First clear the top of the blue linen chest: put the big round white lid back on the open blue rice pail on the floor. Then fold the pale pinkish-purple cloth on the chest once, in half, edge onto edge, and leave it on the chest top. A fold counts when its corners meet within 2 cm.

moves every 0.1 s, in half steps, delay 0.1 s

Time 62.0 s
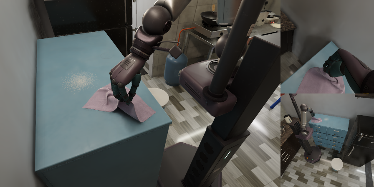C541 R491588341500600500422500437000t514539625i521551626m503550626r487547622l472549609e567492416

R428550440501512502500
R429554447500512503500
R433552455498512501500
R432548460498512501500
R435544466498512501500
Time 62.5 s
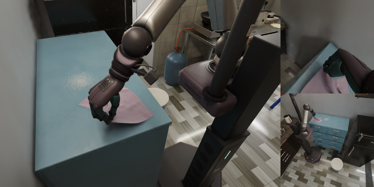C541 R477598330501600500417500443000t514539625i521551626m503550626r487547622l472549609e551500405

R437538469501510502500
R455528478
R474514488501504502500
hold
hold
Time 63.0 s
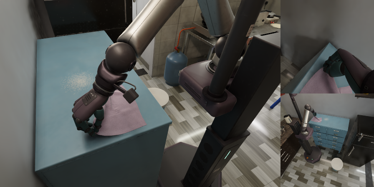C541 R467604325500600500415500448000t514539625i521551626m503550626r487547622l472549609e541507397

hold
hold
R521482519498504501500
R541466536498506501500
R562460552500508500500
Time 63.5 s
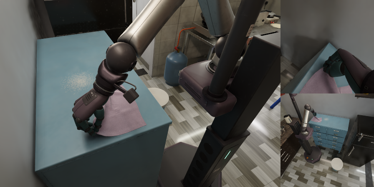C541 R469602326500600500414500449000t514539625i521551626m503550626r487547622l472549609e544504398

R574466560500506500500
R580480561
R582494559
R584506550
R583518543
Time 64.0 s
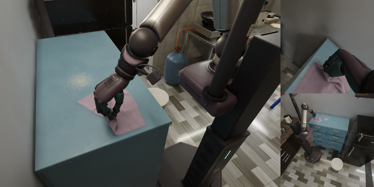C541 R483599338499600500412499452000t514539625i521551626m503550626r487547622l472549609e559495403

R584524534500498500500
R579528528
R558522519500496500500
hold
hold
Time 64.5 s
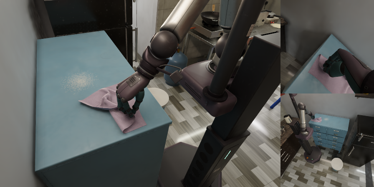C541 R496603343499600500413499451000t514539625i521551626m503550626r487547622l472549609e568492403

hold
hold
hold
hold
R518502506500502500500
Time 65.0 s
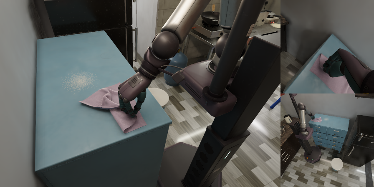C541 R497603343499600500413499450000t514539625i521551626m503550626r487547622l472549609e568492403

R535506510500504500500
R546508511500506500500
R550510507500506500500
R547512500500506500500
R541512489
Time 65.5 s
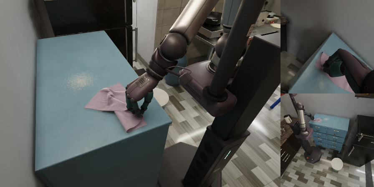C541 R503605344499600500412499453000t514539625i521551626m503550626r487547622l472549609e573490401

R536512480500504500500
R530512477e504502483
R523508483
R514506491500502500500
R506502498
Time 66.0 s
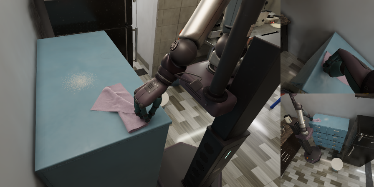C541 R509607341499600500411499454000t514539625i521551626m503550626r487547622l472549609e576490397

hold
hold
hold
R504498502t502516494
R508498504t502507497i500496498m501502499r499507501l498506501
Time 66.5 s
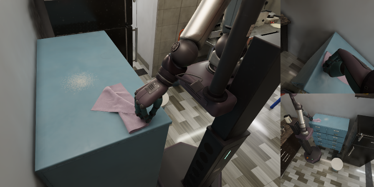C541 R509607340500600500411500455000t514539625i521551626m503550626r487547622l472549609e576490397

R511498507t501491500i501513502m500511500r499521502l498516501
R514498507t501480500i500523500m500521500r500526500l500528500
R518500509t501477500i499523499m500519500r501517499l501522499
R519500510t500485500i499516499m501513500e505498512
R523502512i500506499m500508500r501506499l501505499
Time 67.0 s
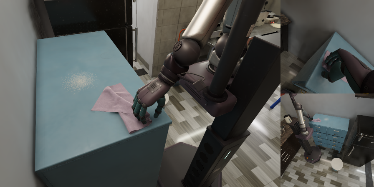C541 R512607341500600500411500455040t515519624i521575626m504571625r487572622l471577610e578490397

R522504513m500505500
R522506513l501501500
R522508510
R518508509e500500506
R515508508e497500505
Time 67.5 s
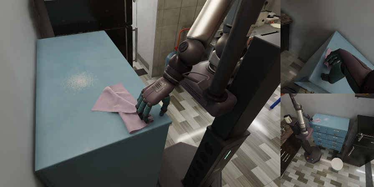C541 R515608343499600500411499455044t515517624i521577625m504576625r488577622l473579609e580489399

R512504508e498500504
R511498507
R508472504i500499500
R503448503500498500500
R482438507500488500500
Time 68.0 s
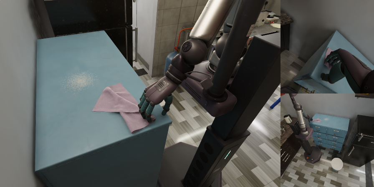C541 R517607344499600500411499455044t515517624i521576625m504576625r488577622l473579609e581489400

R464446510500478500500
R442460512500468500500
R429472512501460502500
R422478516500456503500
R416480518498452504500
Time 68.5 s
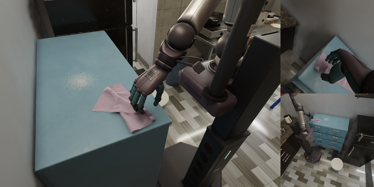C541 R508599346500600501420500440044t515517624i521576625m504576625r488577622l473579609e580489408

R412480519498450504500e390546606
R407484521498448504500
R403492522498448504500
R399504523498448504500
R394514524498450504500
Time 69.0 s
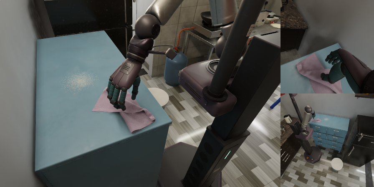C541 R490596349498600500444499417044t515517624i521576625m504576625r488577622l473579609e559498427

R392524523498450504500
R392530523500450503500
R390534522500448503500
R402532520500454503500
R434522514
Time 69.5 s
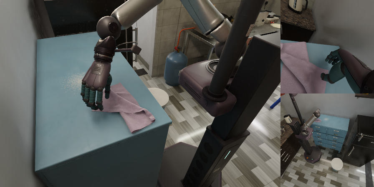C541 R466601353497600498478497402044t515517624i521576625m504576625r488577622l473578609e532525441

hold
R491504502501494502500
R502500499
hold
hold
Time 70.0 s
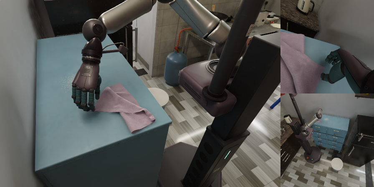C541 R462603354496600498485498401044t515517624i521576625m504576625r488577622l473579609e528530441

R508514501500496500500t500505500i500495500m500495500r500495500l500496500
R513530502500492500500
R514538504t500505500i500495500m500495500r500495500l500496500
R510534505t500504500i500495500m500495500r500495500l500496500
R506522508t500504500i500495500m500495500r500495500l500496500
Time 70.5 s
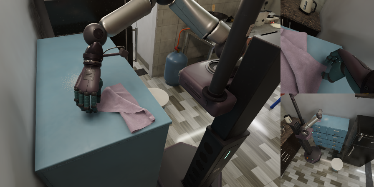C541 R463607355496600498488498401034t515522624i521571625m504571625r488572622l473574609e527532442

R505512509t500504500i500495500m500495500r500495500l500496500
R505506509t500504500i500495500m500495500r500495500l500495500
R505506509t500504500i500495500m500495500r500495500l500495500
R504506507t500503500i500495500m500494500r500495500l500495500
R505504509t500503500i500495500m500494500r500495500l500495500
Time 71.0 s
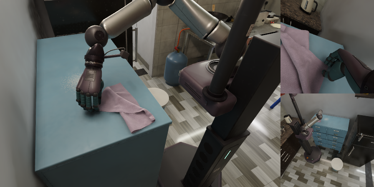C541 R463609357496600498489498401019t515529624i521563625m504563626r488563622l473567609e527533443

R505504509t500503501i500495500m500494500r500495500l500495500
R505504509i500495500m500494500r500495500l500494500
R505504509t500503501i500495500m500494500r500495500l500494500
R505504509t500504500i500495500m500494500r500495500l500494500
R505504509t500504500i500494500m500494500r500495500l500494500
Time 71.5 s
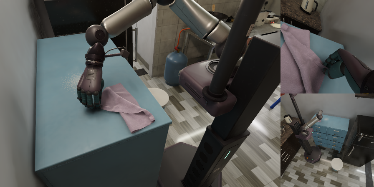C541 R464609358496600498489498401004t515535624i521555626m504554626r488556622l473558610e528533444

Rt500504500i500494499m500494499r500495500l500494500
R504504505t500504500i500493498r500495500l500494500
Rt500504500r500495500l500495500
Rt500503499i499496499
Rt500509497i499492497m501496498
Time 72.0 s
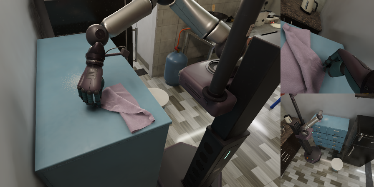C541 R464609359496600498489497401000t516539625i522552626m504549626r488548622l472550610e528533445

R504506502t501514494i498489496m501494497
Rt501515494i499489496
hold
hold
Rt501515495
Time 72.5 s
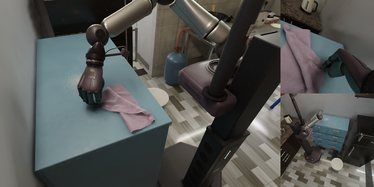C541 R464609359496600498489497401000t516539624i522551626m504549626r488547622l472549610e528533445

hold
hold
R507484505500516500500
R511464509499530498500
R514446517499544498500
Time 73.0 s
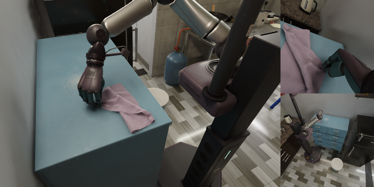C541 R464608360496600498486498401000t516539624i522552626m504548626r488547622l472549610e529533445

R521440524499548498500
R526442533500550497500
R530446542500552497500
R536454548500552497500
R541464555500552497500
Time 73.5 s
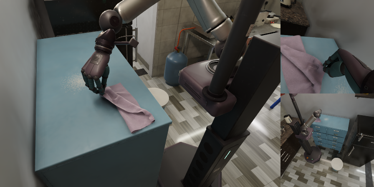C541 R468597366497600499454498411000t516539624i522552626m504548626r488547622l472549610e541517445

R543476560500550497500
R544486562500550497500
R543498563500550497500
R542508562500552497500
R541520557500552497500
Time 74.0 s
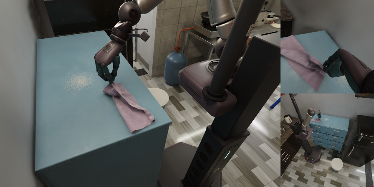C541 R475594377499600499427499431000t516539624i522552626m504548626r488547622l472549610e559502440

R537526553502550499500
R528522536502536499500
hold
hold
hold
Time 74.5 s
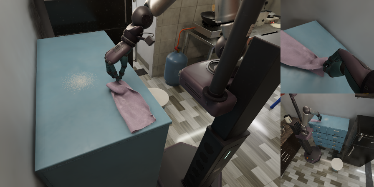C541 R481598385500600500412500453000t516539624i522552626m504548626r488547622l472549610e569495431

hold
hold
hold
hold
hold
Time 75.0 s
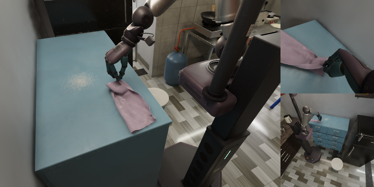C541 R481598385500600500412500453000t516539624i522552626m504548626r488547622l472549610e569494430

hold
R509516514
R512534527
R513550531
R510554528
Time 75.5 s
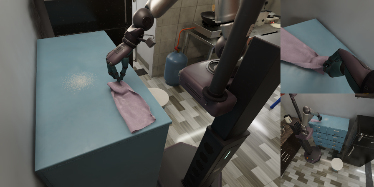C541 R482601388500600500412500453000t516539624i522552626m504548626r488547622l472549610e569495431

R509542516
hold
R505508503
hold
hold
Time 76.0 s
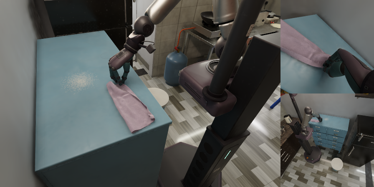C541 R482607391500600500412500453000t516539624i522552626m504548626r488547622l472549610e566497434

hold
R506498500
R507498502t500506497i499498498m500503499r499507501l499505501
R511498504t499490500i499515502m499514501r499520502l497516501
R514498507t499479500i499521500m500525500r499529501l499529500
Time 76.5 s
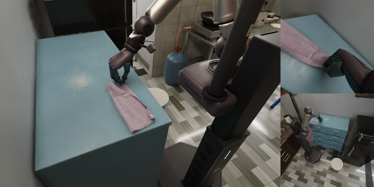C541 R483607391500600500412500453000t515539623i522555626m504553625r487555623l471554611e566497434

R516498507t499477501i499522499m500520500r500520500l500521499
R521500509t500485500m500512499r501508498
R521502509t500494500i500506499m500507500r501504498l502505499
R525504511t500499500m500504500
R522506510
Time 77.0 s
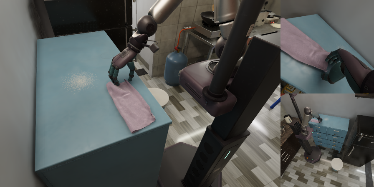C541 R486608393500600500412500453044t515517624i521576625m504575625r488576621l472578609e569496435

R521506509
R519506507
R516506507
R514504507
R512502505
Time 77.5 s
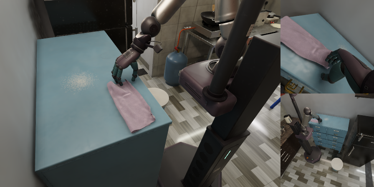C541 R489609394500600500412500453044t515517624i521576625m504576625r488577621l473578609e570496436

R511502504
R511496504
R510474502
R509448495i500499500
R509432467501500502500
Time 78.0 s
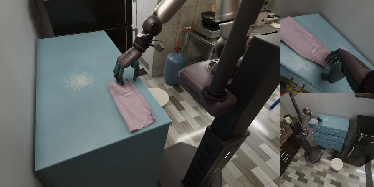C541 R490607395500600500412500453044t515518624i521576625m504576625r488577621l473578609e572496437

R514432433
R521446398501500504500
R526458376501500504500
R533472368501500504500
R541482369501500504500
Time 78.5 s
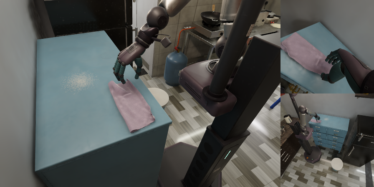C541 R493596380498600501412499453043t515518624i521576625m504576625r488577621l473578609e580491426

R550492377501500504500
R558498383
R565506391
R569512395
R572518400
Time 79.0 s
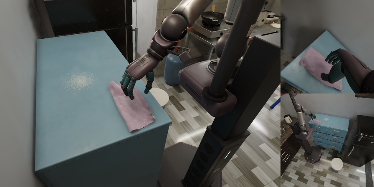C541 R503596357496600502412498453043t515518624i521576625m504576625r488577621l473578609e584488410

R570518407
R553514432
hold
hold
hold
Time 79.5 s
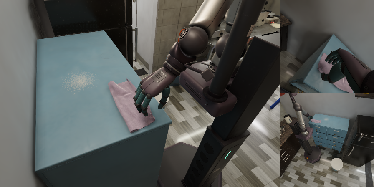C541 R513599342496600502412497453043t515518624i521576625m504576625r488577621l473578609e584488405

hold
hold
R503514500500502500500t500505500i500495500m500495500r500495500l500496500
R504530502500504500500
R505540503500506500500t500505500i500495500m500495500l500496500e466506484
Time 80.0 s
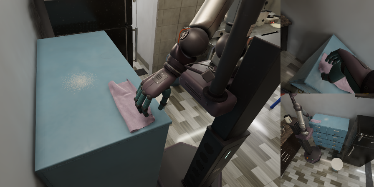C541 R513600342496600502411497454039t515520624i521573625m504574625r488574621l473576609e583488404

R505540503500506500500t500504500i500495500m500495500r500495500l500496500
R504532505t500504500i500495500m500495500l500496500
R503522503t500504500i500495500m500495500r500496500l500496500
Rt500505500i500495500m500495500r500496500l500495500
Rt500505500i500495500m500495500r500496500l500495500
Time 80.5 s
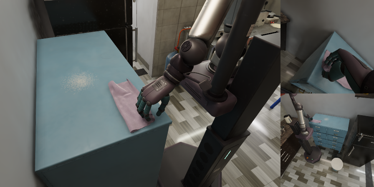C541 R513606343496600502410498456025t515526625i521566625m504566625r488568621l473570609e578489401

Rt500505500i500495500m500495500r500496500l500495500
Rt500505500i500495500m500495500r500496500l500495500
Rt500505500i500495500m500495500r500496500l500495500
Rt500505500i500495500m500495500r500496500l500495500
Rt500505500i500494500m500495500r500496500l500494500
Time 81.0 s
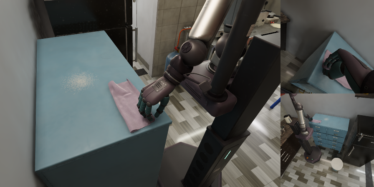C541 R514607343496600502410498456009t515534625i521558626m504558625r488561621l473562609e577489401

Rt500505500i500494500m500495500r500495500l500494500
Rt500505500i500494500m500494500r500495500l500494500
Rt500505500i500494499m500494500r500495500l500494500
Rt500506500i500494499m500494500r500495500l500494500
R501496502t500508499r500495500l500495500
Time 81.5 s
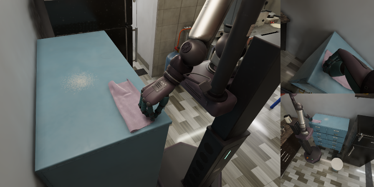C541 R513607343496600502410498456000t515538625i521552626m504550626r488554622l472553610e577489401

R496484498t500506499i499497499m500498499r500493500
R489468496t501510497i499494498m500497498
R479458491t501515494i499490496m501495497
R471458488t502518493i499488496
R462466483m501495497
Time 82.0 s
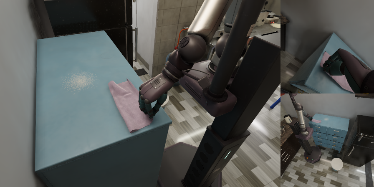C541 R511602342496600502410497456000t515540625i522551626m504548626r488547622l473549610e579489402

R455474481
R454486476
R455494478
R467500483
hold
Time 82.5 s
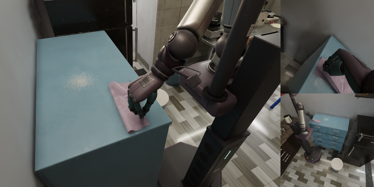C541 R503599337497600502410498456000t515540625i522550626m504548626r488547622l473549610e574490402

hold
hold
hold
hold
hold
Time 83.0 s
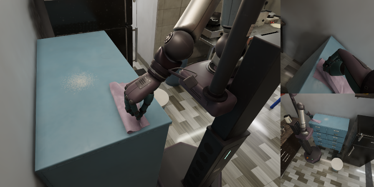C541 R501599336496600502410498456000t515540625i522550626m504548626r488547622l473549610e571491402

R501498502
hold
hold
hold
R493500504
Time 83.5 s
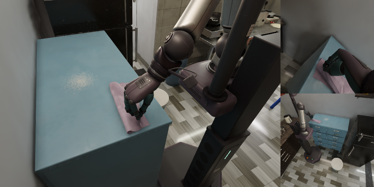C541 R501599336496600502410498456000t515540625i522550626m504548626r488547622l473549610e571491402

R485502504
R477504507
R474504506
R474504506
R475502505
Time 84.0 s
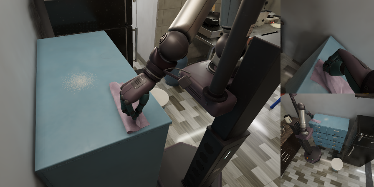C541 R497599337496600502410498456000t515540625i522550626m504548626r488547622l473549610e569492402

hold
R493500504
hold
hold
hold
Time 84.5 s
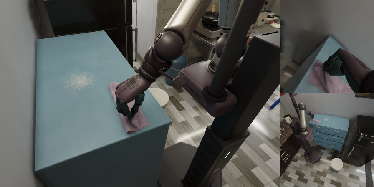C541 R494600338496600502410498456000t515540625i522550626m504548626r488547622l473549610e567492402

hold
R518502500
R537504500
R551508499
R555514500
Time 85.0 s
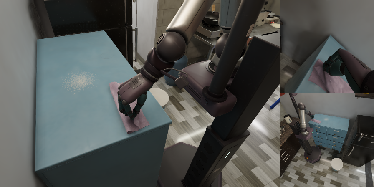C541 R497600338496600502410498456000t515540625i522550626m504548626r488547622l473549610e568492401

R551520501
R544526502
R537530500
R526532499
R509524498
